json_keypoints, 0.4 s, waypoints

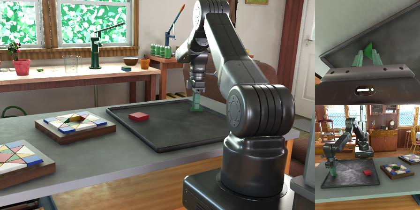R 705 -297 892, 0 0 -100, -92 39 0, 28. Base. Camera -445 547 1278, 84 -47 -26, -48 -87 2
{"arm": {"points": [704.8, -297.6, 1012.3, 726.6, -306.5, 892.3, 682.6, -287.8, 892.4]}, "base": [0.0, 0.0, 0.000]}

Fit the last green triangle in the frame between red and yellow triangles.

{"arm": {"points": [705.4, -296.1, 1031.0, 725.0, -304.4, 910.9, 685.7, -287.5, 911.0]}}
